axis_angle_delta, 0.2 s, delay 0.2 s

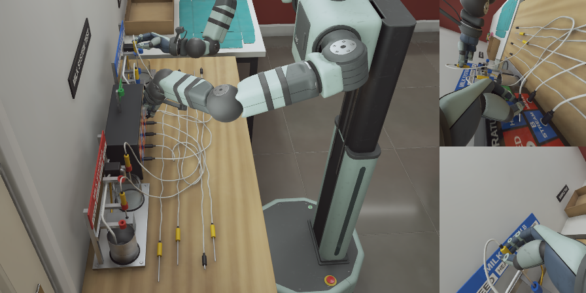R 619 -288 225, 90 43 -1, 43 -90 2, 8, tips 13 29 105, 20 49 106, 5 49 105, -8 36 46. L 577 -64 101, 34 0 -94, -4 100 -1, 0, tips 21 -35 102, 13 -52 106, 6 -37 53, -9 -31 50. Base. Camera 437 1113 1039, -6 -73 -68, -100 7 1

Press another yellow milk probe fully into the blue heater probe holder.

right position: 0.0 0.0 -0.1; gripper: 0.0; thumb: 0.1 1.7 -0.6; index: -0.2 -0.9 -0.4; middle: 0.0 -0.8 -0.4; ring: 0.0 0.0 0.0
left position: 0.1 -0.1 0.0; rotation: 0.21 0.97 -0.08 0.1; thumb: -0.6 -1.1 -0.5; index: 0.1 1.1 -0.3; middle: 0.0 0.0 0.0; ring: 0.0 0.0 0.0
base: 0.0 0.0 0.0
